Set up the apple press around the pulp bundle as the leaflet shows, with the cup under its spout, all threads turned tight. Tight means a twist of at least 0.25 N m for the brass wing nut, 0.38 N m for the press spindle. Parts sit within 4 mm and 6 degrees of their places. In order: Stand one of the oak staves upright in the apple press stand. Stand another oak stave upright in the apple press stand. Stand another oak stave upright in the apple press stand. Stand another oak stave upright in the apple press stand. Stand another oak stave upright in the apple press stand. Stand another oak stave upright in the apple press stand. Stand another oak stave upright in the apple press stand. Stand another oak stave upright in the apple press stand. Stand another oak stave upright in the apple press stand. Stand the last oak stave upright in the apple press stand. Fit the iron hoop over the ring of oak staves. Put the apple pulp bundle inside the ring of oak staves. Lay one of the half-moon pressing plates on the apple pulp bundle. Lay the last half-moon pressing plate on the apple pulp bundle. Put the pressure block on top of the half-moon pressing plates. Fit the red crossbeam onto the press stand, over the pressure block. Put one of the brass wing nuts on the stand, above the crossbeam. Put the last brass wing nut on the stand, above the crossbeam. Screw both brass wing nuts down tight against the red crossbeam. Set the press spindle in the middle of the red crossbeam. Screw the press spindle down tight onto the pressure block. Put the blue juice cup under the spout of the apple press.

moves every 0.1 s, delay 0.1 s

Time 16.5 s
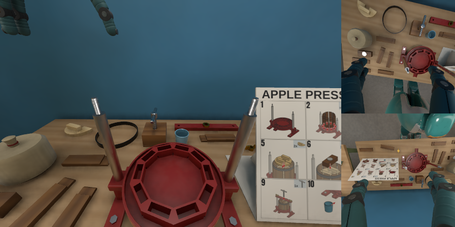C528 R548442282500600500400500501126t500425646i512574647m488574647e599408233 L450491316500600504599500516126t500575645i512426647m488426647e391450273 E500528

L444503511506477499500
L446503511506477499500
L446504511506478498500
L445504511506478497500
L445504511506478496500
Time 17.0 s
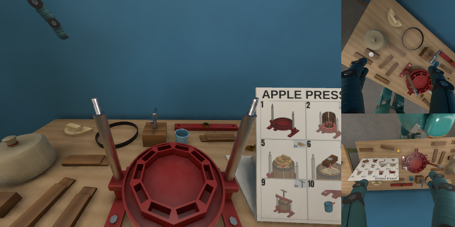C528 R548442282500600500400500501126t500425646i512574647m488574647e599408233 L419493322499599515582492556126t500575645i512426647m488426647e375451257 E500528

L444504512506478496500
L446504511505478496500
L458502508504483497500
L473501505503490498500
L487501503502495499500
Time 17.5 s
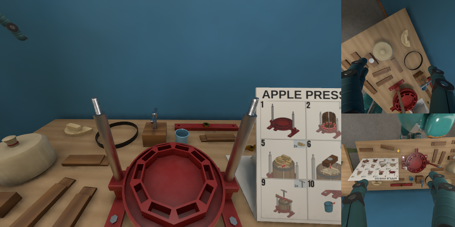C528 R548442282500600500400500501126t500425646i512574647m488574647e599408233 L391495328499597524554481582126t500575645i512426647m488426647e368452246 E500528

hold
hold
hold
hold
R502500500
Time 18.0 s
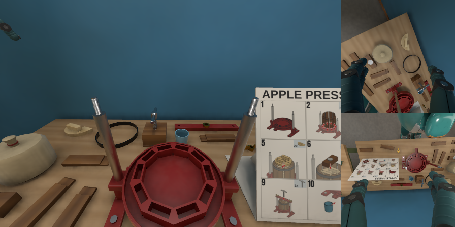C528 R548442282500600500400500501126t500425646i512574647m488574647e599408233 L388495329499597525550479584126t500575645i512426647m488426647e367452244 E500528

R505499501501499500500
R510498502502497499500e504499493
R514498502503497499500e506499490
R517497503504496499500e508500488
R521497504505495499500e509501488
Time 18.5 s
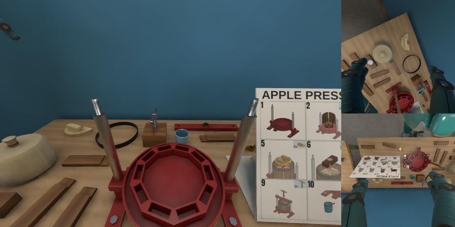C528 R552441283500600503400501497126t500425646i512574647m488574647e600408231 L388495329499597525550479584126t500575645i512426647m488426647e367452244 E500528

R524496503505494499500e511502485
R528497502505493498500e513503484
R531498503505492498500e515505483
R534499503506490498500e516506481
R536502503505489498500e517509481
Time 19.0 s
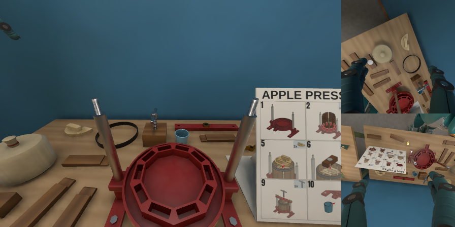C528 R568440285502599513401504484126t500425646i512574647m488574647e607409223 L388495329499597525550478584126t500575645i512426647m488426647e367452244 E500528

R538503501505488498500e518511482
R538505501505487497500e519514483
R538508501505485497500e519516484
R537513502504483497500e519518487
R534517503503481497500e520521490
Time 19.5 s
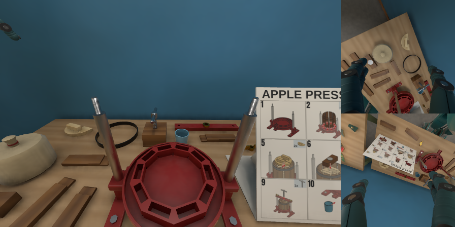C528 R588443286501597523409510459126t500425646i512574647m488574647e617416213 L388495329499597525550479584126t500575645i512426647m488426647e367452245 E500528

R530520505502480497500e519522493
R526524506502478497500e518524496
R522527508502476496500e517526500
R516530511502473496500e516527505
R509531513502471495500e514526508
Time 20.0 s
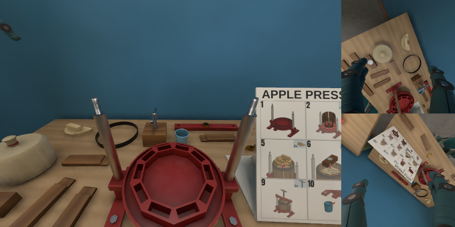C528 R603456289495596527435517426126t500425646i512574647m488574647e628429210 L388495329499597525550479584126t500575645i512426647m488426647e367452245 E500528

R502532514502470495500e511524513
R496533516502469494500e509523516
R490532517502468493500e507522520
R484529519502466493500e504518523
R480525518503465493500e501514524
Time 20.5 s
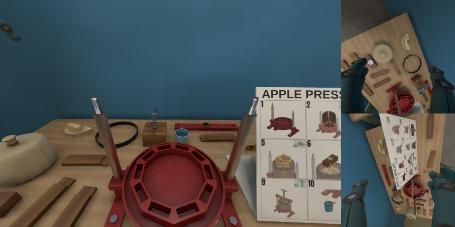C528 R601473298489596525491525404126t500425646i512574647m488574647e634443217 L388495329499597525550479584126t500575645i512426647m488426647e367452245 E500528

R476526517502465492500e500515526
R473523516503466491500e498510525
R471521515503466491500e495505525
R472518513503467491500e493503525
R472515511503468491500e492501524
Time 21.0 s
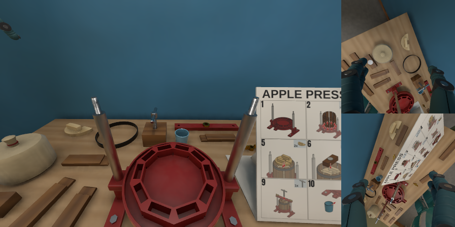C528 R587486307489597522556525421126t500425646i512574647m488574647e633450232 L388495329499597525550478584126t500575645i512426647m488426647e367452244 E500528

R472515509502470490500e491500524
R474511508503472490500e490497522
R476508507503474491500e490495519
R479509505502476491500e490496518
R482505504502479492500e491494514
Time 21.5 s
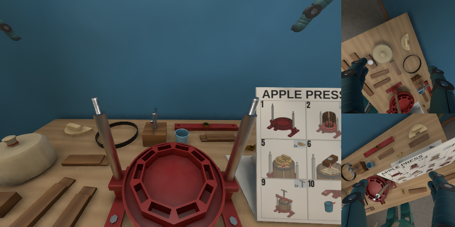C528 R572493311495597522592513463126t500425646i512574647m488574647e628449245 L388495329499597525550479584126t500575645i512426647m488426647e367452245 E500528

R484505503502481493500e491494512
R487505502501484494500e493496510
R490503502501487495500e494494507
R492503501501490496500e494496507
R495500501501494497500e496497504
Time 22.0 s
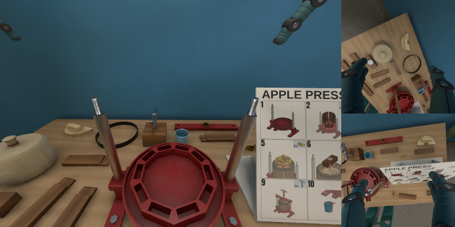C528 R565496313499597523600502494126t500425646i512574647m488574647e624446252 L388495329499597525550479584126t500575645i512426647m488426647e367452245 E500528

R497501500500497498500e498497502
R499501500e499499501
hold
hold
R500500500500500500500
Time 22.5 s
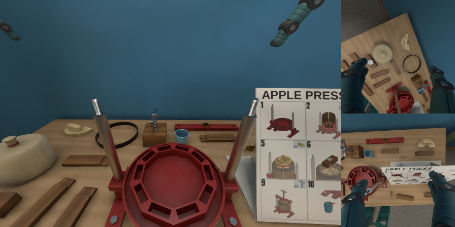C528 R564496313501597524600500499126t500425646i512574647m488574647e622445253 L388495329499597525550479584126t500575645i512426647m488426647e367452244 E500528

R500500500t500504500i500496500m500496500 L501502498500498500500t500496500i500504500m500504500
Rt500512500i500488500m500488500 L506513492499490498500t500488500i500512500m500512500
L512527485497480495500t500488500i500512500m500512500
Rt500510499i500490499m500490499 L519541478496470493500t500490500i500511500m500511500
Rt500507500i500489500m500489500 L523550473495463492500t500493500i500511500m500511500
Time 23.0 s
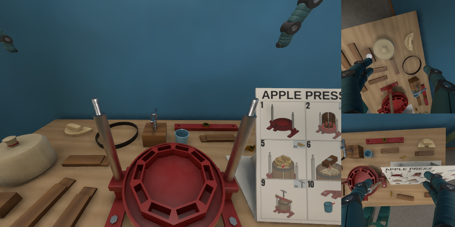C528 R564496313501597524600500499108t500436646i512562647m488562647e622445253 L391503324498597522529479593108t500563646i512438647m488438647e366453243 E500528

Rt500506500i500489500m500489500 L524553471494460492500t500495500i500511500m500511500
Rt500506500i500488500m500488500 L524552472495460492500t500495500i500511500m500511500
Rt500506500i500489500m500489500 L524552472495459493500t500494500i500511500m500511500
Rt500507500i500488500m500488500 L524552471494459494500t500492500i500511500m500511500e500514505
Rt500508500i500488500m500488500 L524552472494459495500t500491500i500511500m500511500
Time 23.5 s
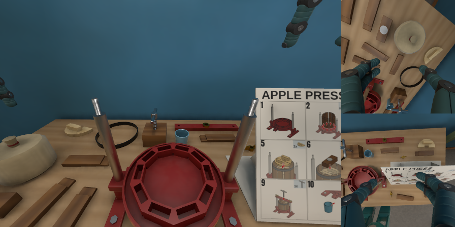C528 R564496313501597524600500499082t500446646i512545647m488545647e623445253 L404532309498599512455489588082t500554646i512455647m488455647e365460241 E500528

Rt500509500i500490500m500490500 L524552472495458496500t500491500i500505500m500505500
Rt500509500i500495500m500495500 L524551471495459497500t500491500i500505500m500505500
Rt500509500i500496500m500496500 L524551471494461498500t500491500
Rt500509500i500498500m500498500 L519540478496469499500t500492500i500503500m500503500
Rt500503499i500495499m500495499 L512525486498479499500t500494499i500508499m500508499
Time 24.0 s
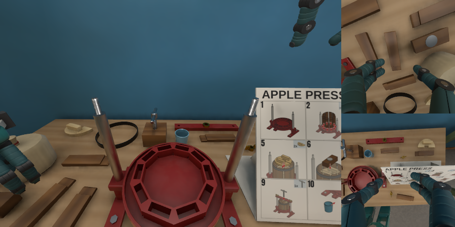C528 R564496313501597524600500499057t500460646i512534647m488534647e623445253 L417560293499600501406499534060t500540646i512464647m488464647e366473246 E500528

Rt500513498i500488498m500488498 L505511494499490499500t500497500i500501500m500501500
Rt500503500i500498500m500498500 L502503498499497500500t500499500
Ri500504501m500504501
hold
Rt500499500 L499501500
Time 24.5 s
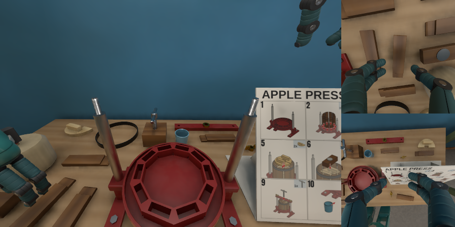C528 R564496313501597524600500499047t500466645i512531647m488531647e623445253 L420565290499600499402499521054t500536646i512465647m488465647e367478247 E500528

L498508500
L498516500
L498522500
L499525500501501500500e503511503
L499524500
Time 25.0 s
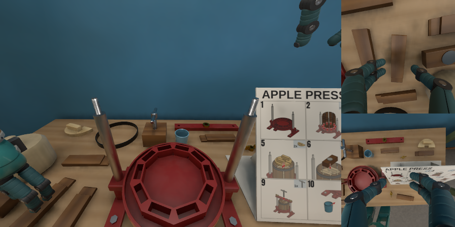C528 R564496313501597524600500499050t500466645i512533647m488533647e623445253 L419573290499600499402499521054t500536646i512465647m488465647e368481248 E500528

L500520501
L500514500
L500509500
hold
L500501500
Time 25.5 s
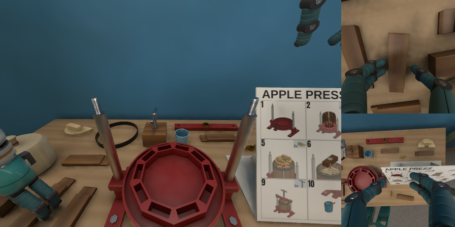C528 R564496313501597524600500499050t500466645i512533647m488533647e623445253 L418581291499600500402499522054t500536646i512465647m488465647e370486249 E500528

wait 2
Lt500491500i500509500m500509500
Lt500488500i500512500m500512500
Lt500487500i500513500m500513500
Lt500495499i500504499m500504499
Lt500486495i500511497m500511497
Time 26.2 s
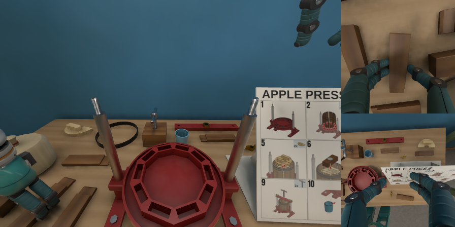C528 R564496313501597524600500499050t500466645i512533647m488533647e623445253 L418581291499600500402499522035t500527646i512475647m488475647e370486249 E500528

Lt500474489i500519493m500519493
R492500497 L500496500t500469485i500524491m500524491
R477499492498500501500 L500489500i500525490m500525490
R460498487496499502500 L504479499500504495500t500469486i500527490m500527490
R446498483495499502500 L512470497500510487500t500469486
